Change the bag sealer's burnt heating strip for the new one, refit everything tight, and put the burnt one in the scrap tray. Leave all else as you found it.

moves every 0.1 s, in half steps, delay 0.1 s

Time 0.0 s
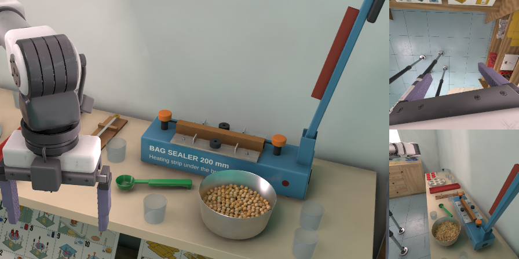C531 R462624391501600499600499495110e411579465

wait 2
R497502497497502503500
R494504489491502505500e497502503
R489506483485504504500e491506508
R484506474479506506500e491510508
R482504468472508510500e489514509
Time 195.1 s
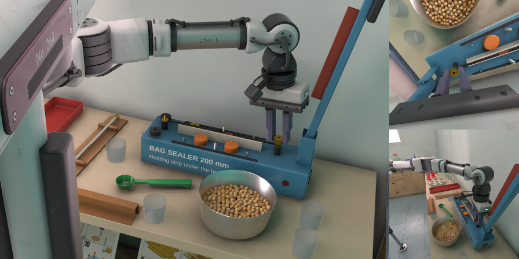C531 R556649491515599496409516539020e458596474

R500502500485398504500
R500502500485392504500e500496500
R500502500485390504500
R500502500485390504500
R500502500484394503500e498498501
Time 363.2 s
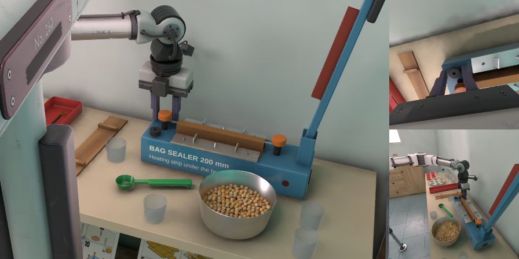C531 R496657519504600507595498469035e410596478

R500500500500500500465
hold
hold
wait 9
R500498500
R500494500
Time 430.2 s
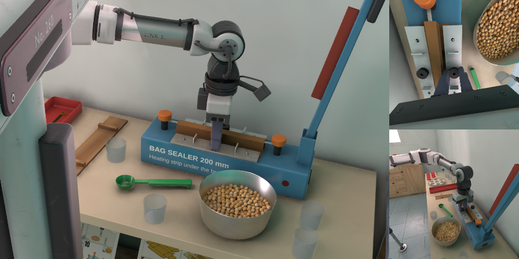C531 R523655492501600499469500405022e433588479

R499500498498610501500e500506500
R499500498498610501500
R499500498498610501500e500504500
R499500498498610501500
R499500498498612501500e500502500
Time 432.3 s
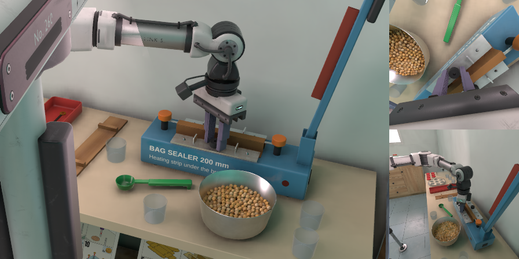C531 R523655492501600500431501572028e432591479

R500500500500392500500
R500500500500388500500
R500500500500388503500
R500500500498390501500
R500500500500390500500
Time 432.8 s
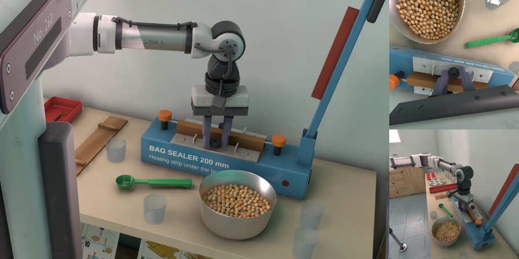C531 R523655492501600499405500469028e432595479

R500500500501390502500
R500500500501390502500
R500500500500390500500
R500500500500390500500
R500500500501390502500
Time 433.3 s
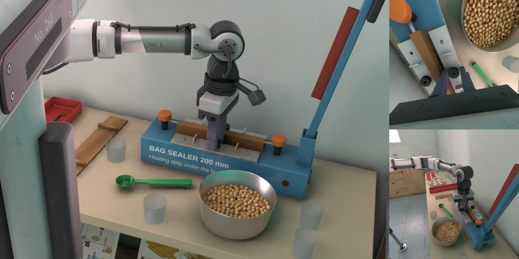C531 R523655492501600499479499402028e432599479

R502500499501390502500
R500500500500390500500
R500502500500390500500
R500500500500390500500
R500500500500390500500
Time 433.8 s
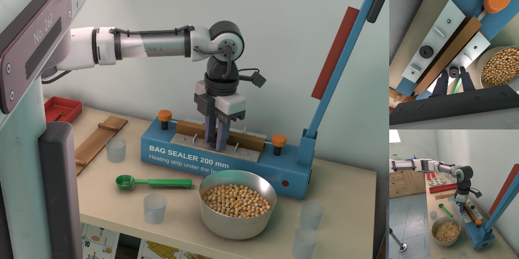C531 R523655492502600499574498433028e432604479

R500500500500390500500
R500500500501390502500e496402508
R500500500501390502500
R495496504500384500500
R500500500499386498500
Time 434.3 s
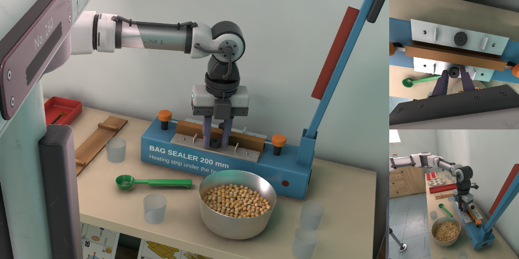C531 R523655492501600500595499530028e432594479

R500500503500390500500
R500498500501394502500
R500500500501408502500
R500502500500426500472
R500500500502452499500
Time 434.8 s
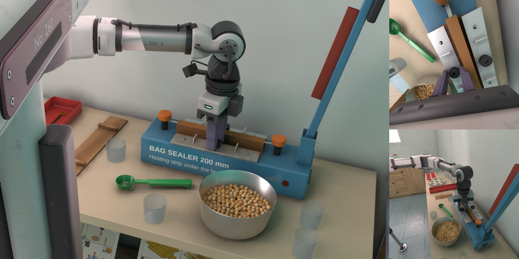C531 R523655492501600500535500594028e432597479

hold
R500500500500514500500
R500500500500544500500
R500502500498574501500
R500502500498596501500
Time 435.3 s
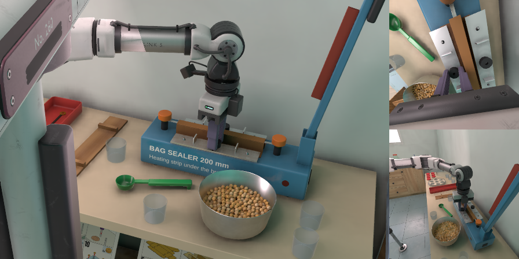C531 R523655492501600500556499583022e432598479

R500502500499606498500
R500502500497608500500
R499502498498608501500
R500502497500608500500
R500502497500608500500
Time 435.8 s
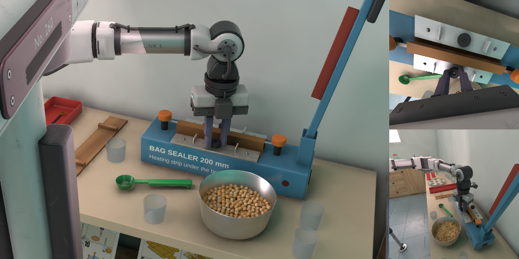C531 R523655492502600500600498497022e432599479

R499502498500608500500
R499502498498608501500
R499502498498606501500
R499502498498606501500
R499502498498608501500
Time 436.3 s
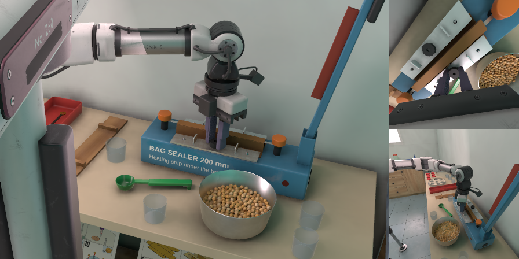C531 R523655492502600500559499419022e432600479

R499502498498608501500
R499502498498608501500
R499502498498608501500
R499502498498608501500
R499502498500606500500
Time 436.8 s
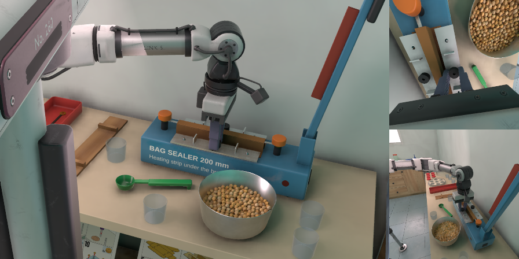C531 R523655492501600499453500412022e432601479

R499502498500606500500
R499502498498608501500
R499502498498608501500
R499502498500608500500
R499502498500604500500
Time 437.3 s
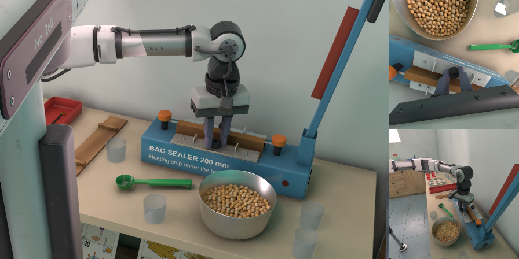C531 R523655492501600500402501483022e433602479

R500502500498586501500
R500502500498562501500
R500502500500536500500
hold
hold
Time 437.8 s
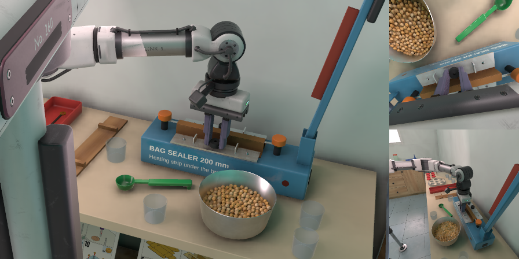C531 R523655492501600500408501539022e433602479

R500502500500522500500
R500502500500540500500
R500502500498548501500
R500502500498546501500
R500502500500532500500
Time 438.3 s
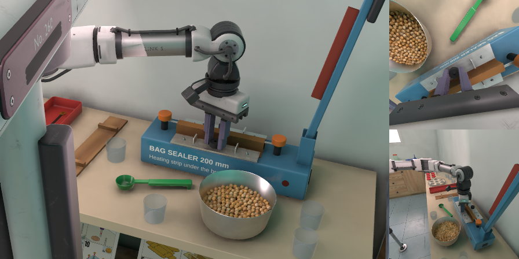C531 R523655492501600500423501564022e433602479

hold
hold
R500502500500504500510
R500502500500504500506
hold
hold
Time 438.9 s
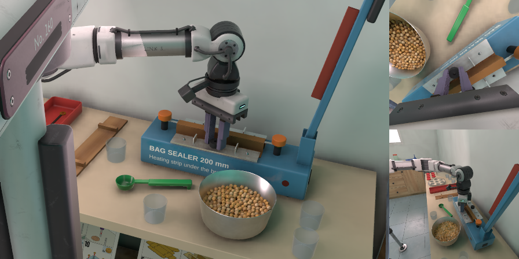C531 R523655492501600500427501568022e433602479

hold
hold
hold
hold
R500488500
R500472500500500500540e501482502
